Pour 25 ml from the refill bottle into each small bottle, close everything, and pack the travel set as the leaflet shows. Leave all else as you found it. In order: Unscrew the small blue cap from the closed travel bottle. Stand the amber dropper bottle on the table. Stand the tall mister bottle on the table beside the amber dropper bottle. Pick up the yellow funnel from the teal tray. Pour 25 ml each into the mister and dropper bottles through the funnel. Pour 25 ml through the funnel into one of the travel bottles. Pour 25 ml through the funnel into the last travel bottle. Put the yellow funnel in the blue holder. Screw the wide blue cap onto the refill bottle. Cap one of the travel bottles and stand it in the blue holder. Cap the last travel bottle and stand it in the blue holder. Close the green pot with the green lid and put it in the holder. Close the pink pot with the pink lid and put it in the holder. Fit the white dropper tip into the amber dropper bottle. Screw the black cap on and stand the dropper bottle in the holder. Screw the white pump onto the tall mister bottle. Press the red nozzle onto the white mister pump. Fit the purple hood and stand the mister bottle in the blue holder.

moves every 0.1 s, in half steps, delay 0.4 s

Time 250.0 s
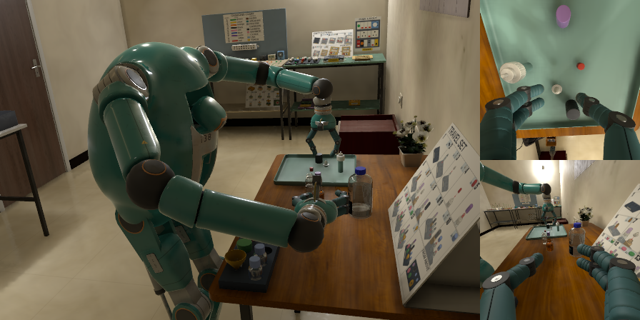C520 R542606477532515593595500467051t500466645i512534647m488533646e453571430 L567628617500600500407500536048t500533646i512468646m488468647e516559671

L500510498t500496500i500503501m500504500
L500522498t500495500i500510501m500505500
L502534498t500495500
L502538498t500495500i500505500m500505500
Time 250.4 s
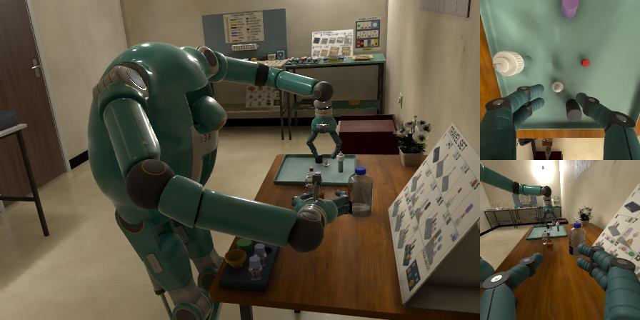C520 R542606477532515593595500467051t500466645i512534647m488533646e453570430 L568631619500600500405500532048t500533646i512468646m488468647e516560671

L500530498t500495500i500503500m500505500
L500516500t500496500m500505500
L500506500t500495499i500505499
Lt500491497i500508498m500506498
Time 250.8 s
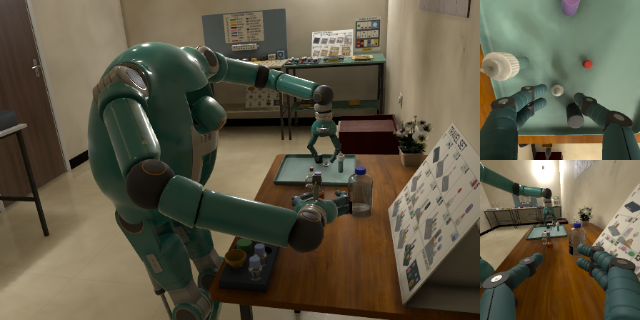C520 R542606477532515593595500467051t500466645i512534647m488533646e453570430 L568635618500600500405500533038t500529646i512475647m488472647e516563670

Li500507498
Lt500496499i500503499m500503499
Lt500501502i500501501m500501501
L500500500502502500500t500500503i500502502m500501502
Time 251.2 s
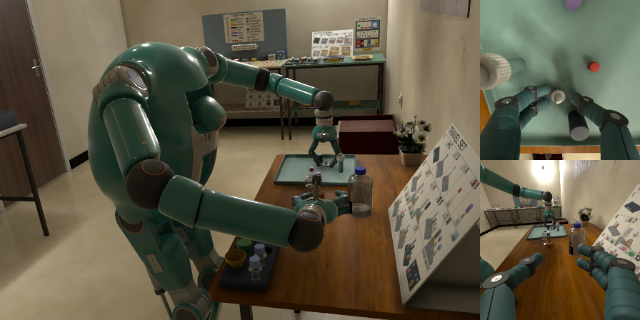C520 R542606477532515593595500467051t500466645i512534647m488533646e453570430 L568639618500600500405500533030t500524645i512478647m488477646e516565669

Lt500499502
Lt500497501i500504501m500504501
L500504502t500495500i500505500m500505500
L500504502500498500500t500499500i500506500m500506500
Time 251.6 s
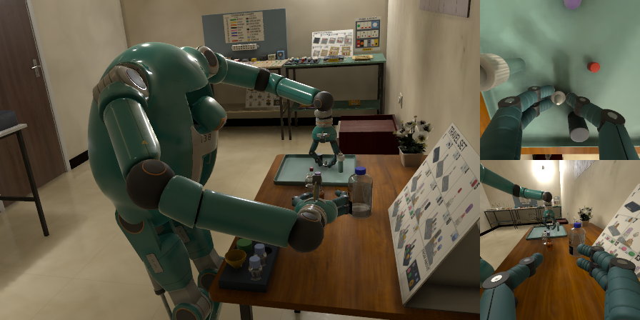C520 R542606477532515593595500467051t500466645i512534647m488533646e453571430 L568639618500600500405500533018t500517644i512483645m488481645e516565669

Lt500497499i500503499m500502499
Lt500493497i500505498m500505498
Lt500488496i500507497m500507497
L498502500t500488495i500508497m500508497
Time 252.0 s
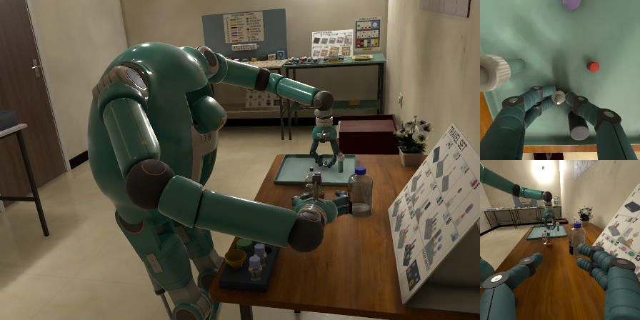C520 R542606477532515593595500467051t500466645i512534647m488533646e453571430 L568639618500600500406500533015t500517646i512485647m488483647e516565669

L500488498i500508497m500509497
L500470496500502500500
L498444484500506500500i500507497
L494428466500510500500
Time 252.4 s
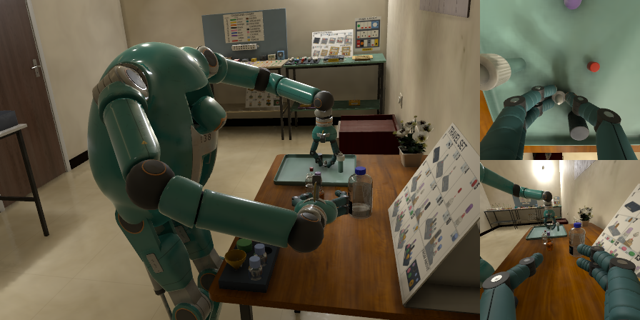C520 R542606477532515593595500467051t500466645i512534647m488533646e453571430 L568639618500600500405500533013t500516646i512487647m488484647e516565669

L487434443498516500500e524478485
L483454424500522500500
L479474406500526502500
L477488396500530502500
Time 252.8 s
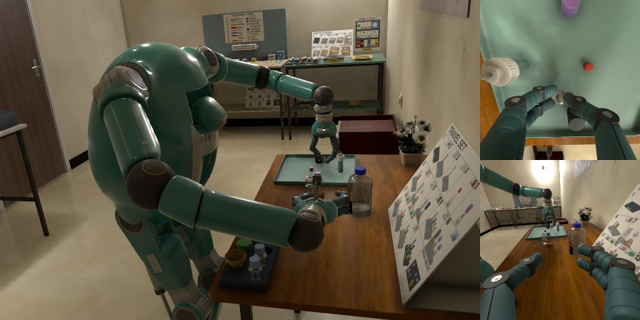C520 R542606477532515593595500467051t500466645i512534647m488533646e453571430 L568632617500600501406500534009t500513645i512489646m488486646e517562670

L477498396500530500500
L477500394500530500500
L475500394500530500500
L475500396500530500500
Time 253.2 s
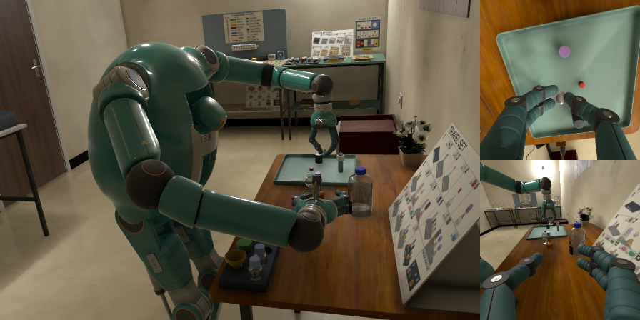C520 R542606477532515593595500467051t500466645i512534647m488533646e453571430 L565622604500600500411500546009t500513645i512489646m488486646e523561663

L477502396500530500500
L477502396498530500500
L476500400498530500500
L479500408500526500500
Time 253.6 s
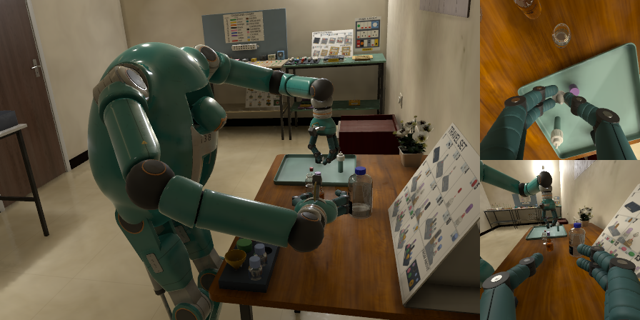C520 R542606477532515593595500467051t500466645i512534647m488533646e453571430 L559621578500600500426500568009t500513645i512489646m488486646e532567647

L486500431500520500500
L491502455500514500500
L495502478
L497500494
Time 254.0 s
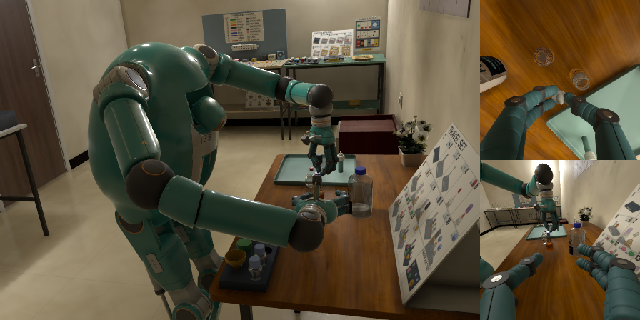C520 R542606477532515593595500467051t500466645i512534647m488533646e453571430 L554621555500600500444500583009t500513645i512489646m488486646e537570628

hold
Lt500491497i500506498m500509497
L500502500
L491506495513500505500
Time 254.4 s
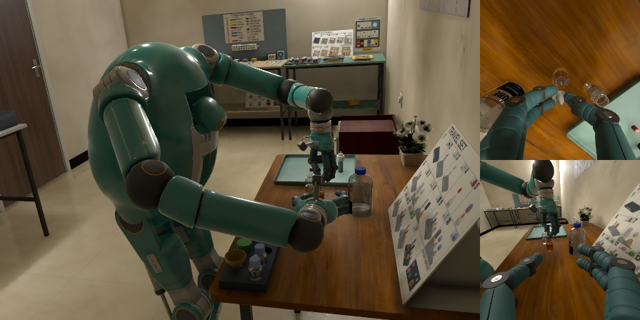C520 R542606477532515593595500467051t500466645i512534647m488533646e453571430 L552622544500600501453499588009t500513645i512489646m488486646e539570617

L483510490525500509500
L482508488523500509500e505482445
L489508491517500506500e505480461
L496508497508500503500e504484479
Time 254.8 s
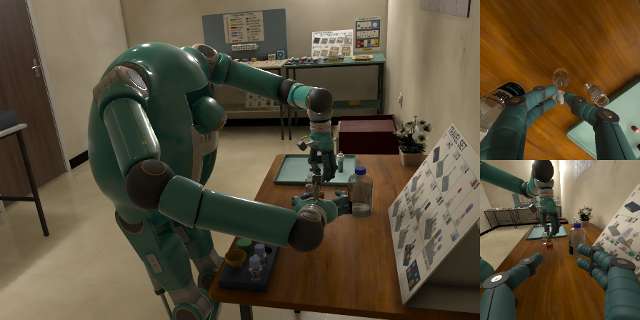C520 R542606477532515593595500467051t500466645i512534647m488533646e453571430 L551621544500600500453500588009t500513645i512489646m488486646e539570617

L498512500e503492494
L500510500
L500508500
L498508500
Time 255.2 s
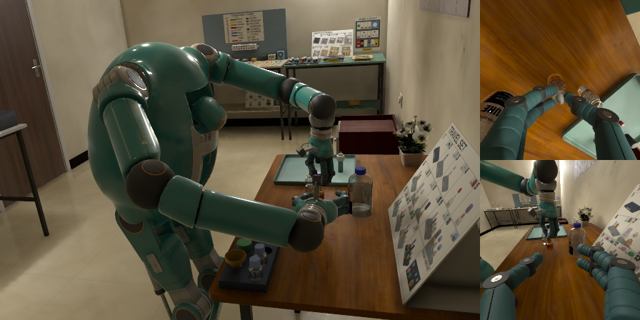C520 R542606477532515593595500467051t500466645i512534647m488533646e453570430 L548623543494599516453483587009t500513645i512489646m488486646e540567607

hold
hold
L500504502
Li500502500
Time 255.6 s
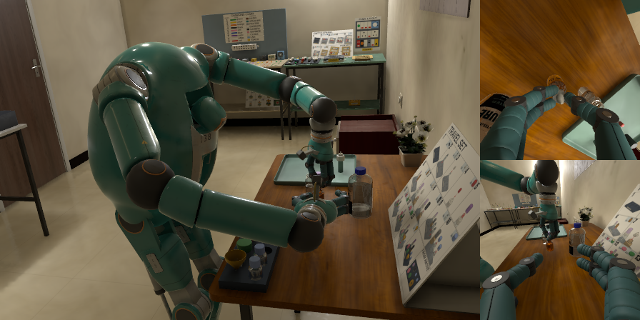C520 R542606477532515593595500467051t500466645i512534647m488533646e453571430 L548625542494598517454482587008t500513645i512490646m488486646e540566606

L500502502t500497499i500501500m500503499
L500500502500502502500t500501500i500499500m500499500
Lt500502500i500498500m500498500
L500502500502500500500t500503500i500496500m500497500
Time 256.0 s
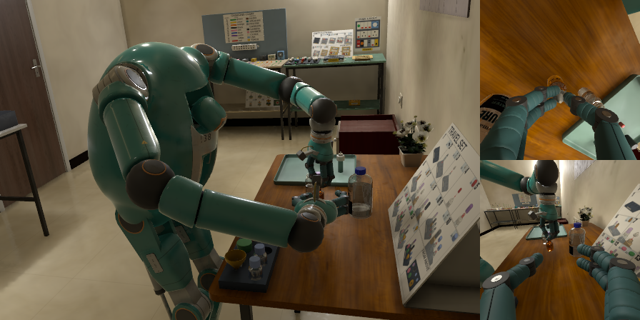C520 R542606477532515593595500467051t500466645i512534647m488533646e453571430 L548625542494598517454482587006t500513645i512492645m488488646e540566606

L500502500502498498500t500504500i500495500m500496500
L500498500t500509500i500487501m500490500
L498484502494500499500i500485502m500490500
L500464500485500496500i500484502m500494500
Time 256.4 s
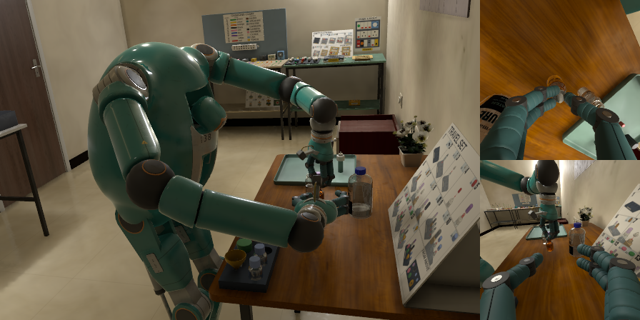C520 R542606477532515593595500467051t500466645i512534647m488533646e453571430 L548625543493598517454482587007t500514645i512492645m488487646e540566606

L509466487479500492500i500493501
L519480472475500491500i500499501
L517492476483500492500i500502500
L507498489494500497500i500502500
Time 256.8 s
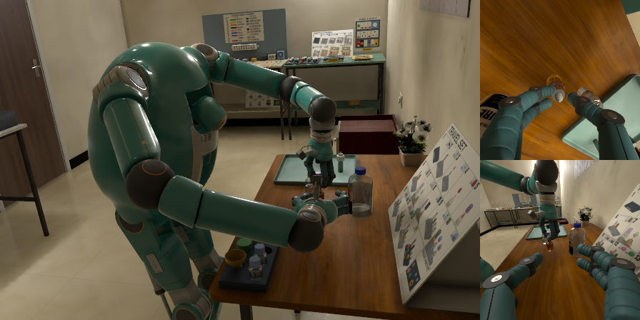C520 R542606477532515593595500467051t500466645i512534647m488533646e453571430 L548624543494599516454483587024t500521645i512482645m488479646e540566607

hold
L500500500
L500500500
L500506500
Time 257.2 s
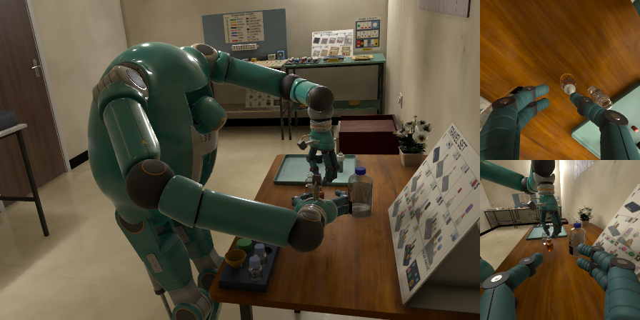C520 R542606477532515593595500467051t500466645i512534647m488533646e453570430 L551619538500600501453499588030t500524645i512475647m488477646e540565611

L500512500
L500516500
L500518500
hold
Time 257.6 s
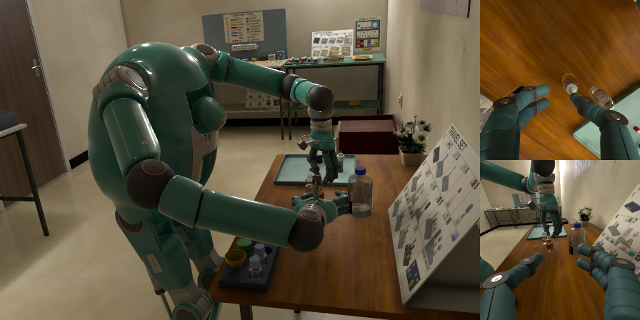C520 R542606477532515593595500467051t500466645i512534647m488533646e453570430 L551619538500600500453500588030t500524645i512476646m488477646e540565611

Lt500501501
hold
L500508500
Lt500502501
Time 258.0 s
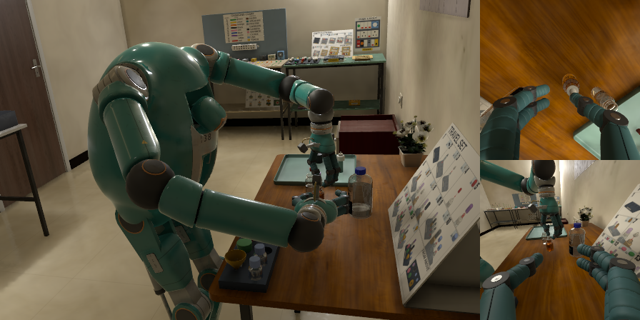C520 R542606477532515593595500467051t500466645i512534647m488533646e453570430 L551621538500600500453500588030t500523645i512476646m488477646e540566611

L500510500
L500512500
L500514500t500502502
hold
